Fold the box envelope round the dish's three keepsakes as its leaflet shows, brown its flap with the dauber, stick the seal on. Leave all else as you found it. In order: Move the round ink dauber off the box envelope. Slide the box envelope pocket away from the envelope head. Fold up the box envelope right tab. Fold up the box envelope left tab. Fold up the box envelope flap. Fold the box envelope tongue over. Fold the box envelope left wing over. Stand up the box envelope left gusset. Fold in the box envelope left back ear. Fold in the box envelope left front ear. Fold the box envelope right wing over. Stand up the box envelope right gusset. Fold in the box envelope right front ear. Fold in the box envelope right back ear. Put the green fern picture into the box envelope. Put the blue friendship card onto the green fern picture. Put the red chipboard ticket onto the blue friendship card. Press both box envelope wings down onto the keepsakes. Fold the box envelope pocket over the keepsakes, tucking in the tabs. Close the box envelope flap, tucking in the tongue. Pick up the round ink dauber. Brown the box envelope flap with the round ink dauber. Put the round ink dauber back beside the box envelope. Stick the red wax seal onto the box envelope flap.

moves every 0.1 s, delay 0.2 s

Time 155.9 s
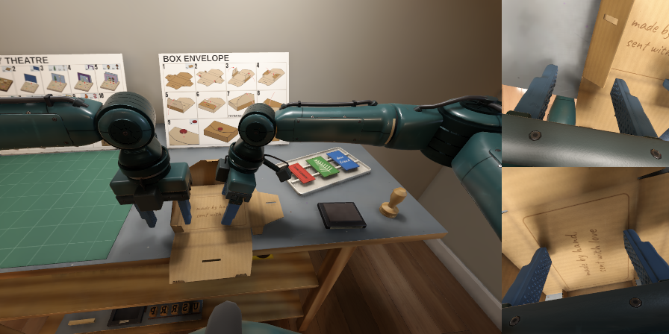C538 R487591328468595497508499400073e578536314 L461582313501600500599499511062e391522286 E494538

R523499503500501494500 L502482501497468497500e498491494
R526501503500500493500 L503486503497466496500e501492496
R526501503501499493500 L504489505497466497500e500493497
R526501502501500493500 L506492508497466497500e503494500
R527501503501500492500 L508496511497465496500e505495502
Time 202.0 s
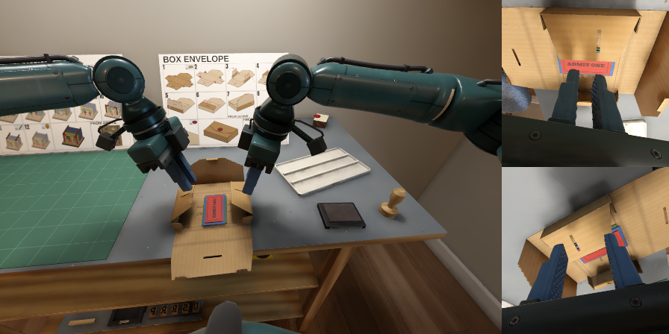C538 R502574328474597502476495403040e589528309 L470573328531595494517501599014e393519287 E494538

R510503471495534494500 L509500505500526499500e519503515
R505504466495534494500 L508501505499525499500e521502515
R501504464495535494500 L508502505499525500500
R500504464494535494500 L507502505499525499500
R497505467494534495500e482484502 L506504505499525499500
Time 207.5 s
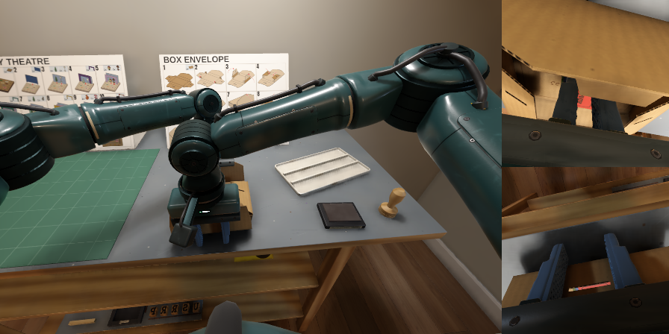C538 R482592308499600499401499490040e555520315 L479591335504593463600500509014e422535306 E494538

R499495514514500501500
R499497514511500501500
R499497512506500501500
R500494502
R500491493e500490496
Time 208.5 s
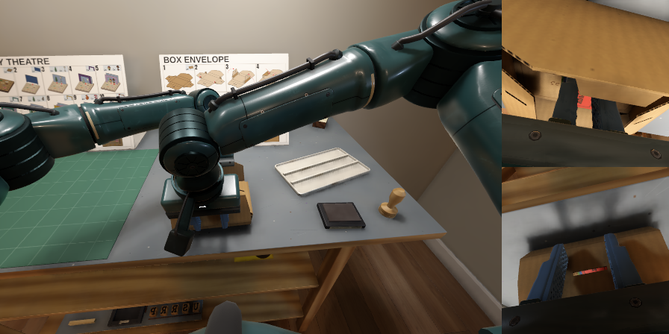C538 R482584311497598520400499490040e555511311 L479591335504593463600500509014e422535306 E494538

R499501514496500500500
R499502512496500499500
R499504510496500499500
R499504508495500499500
R499504507495500500500
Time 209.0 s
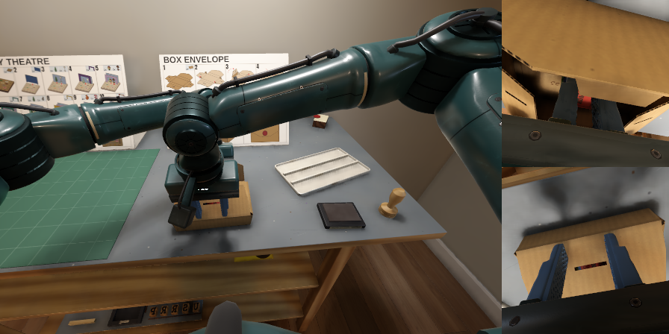C538 R481583318498599516400499490040e556513312 L479591335504593463600500509014e422535306 E494538

R499504505
hold
hold
hold
R499502501498499500500
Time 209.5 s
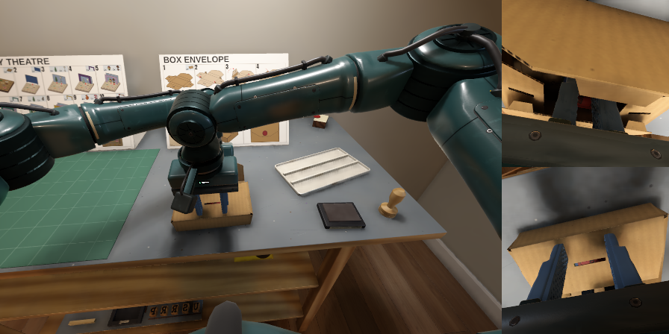C538 R481585320498599510400499490041e556516313 L479591335504593463600500509014e422535306 E494538

R499503500496499499500
R499504500495500499500
R500505501495500500500
R500505501495500500500
R500505501495500499500
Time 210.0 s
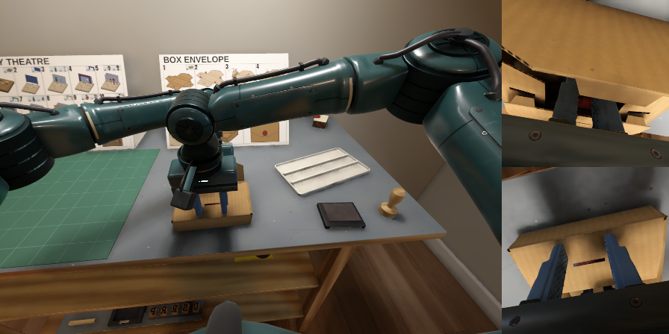C538 R481585320499600506401500490041e555517314 L479591335504593463600500509014e422535306 E494538

R500505501496500499500
R500505501497500500500
R500506501498500500500
R500505501
R500499501
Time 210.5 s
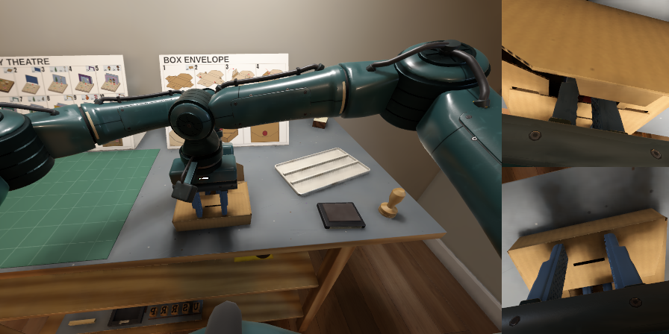C538 R481586320500600499401500490041e555520315 L479591336504593463600500509014e422535306 E494538

R500494501500500500540
R500493501505500501540
R500497501511500502540e503485495
R500500502514500502540
R500500502514500502500
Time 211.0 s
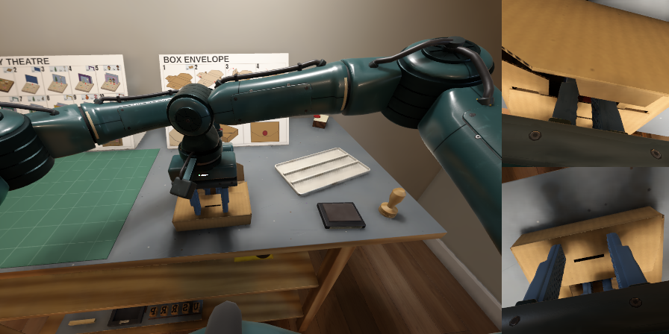C538 R481584320500600501401500490050e555518314 L479591335504593463600500509014e422535306 E494538

R499500502514500502500
R499499502514500502500
R500499502514500502500
R500499502513500502500
R499500501508500501500
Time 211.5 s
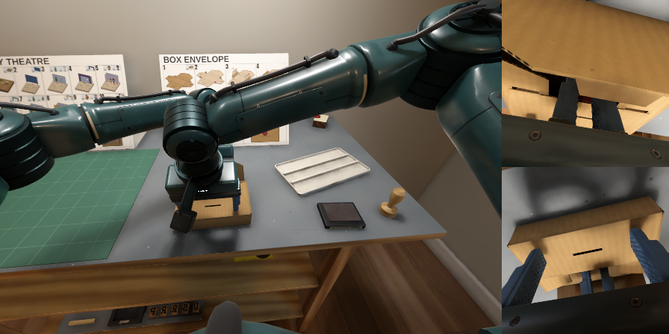C538 R481584321496596528401499490090e555511311 L479591335504593463600500509014e422535306 E494538

hold
hold
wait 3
R501502502
hold
hold
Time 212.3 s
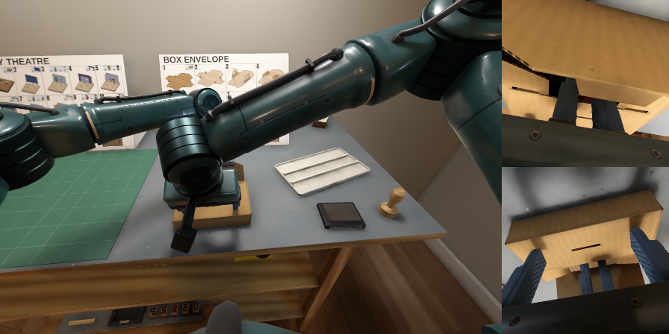C538 R480583321495591540401499490090e554508310 L479591335504593463600500509014e422535306 E494538

hold
R500508501 L500503501e501497500
R500514501e495503501 L500495502
R500511501 L500484503
R500508501500500500500 L500475504501500500526
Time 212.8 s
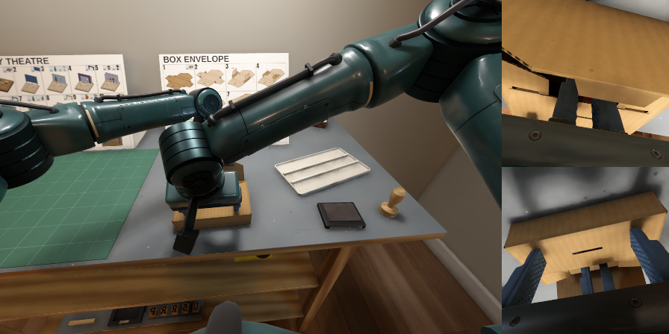C538 R481585321495591540401499490090e554509310 L479590335503593463600500509014e422534305 E494538

L499471505502500500500
L499467505504500500500
L498470512510500501500
L497477521515499502500e499479495
L495485533516499502500e504484497
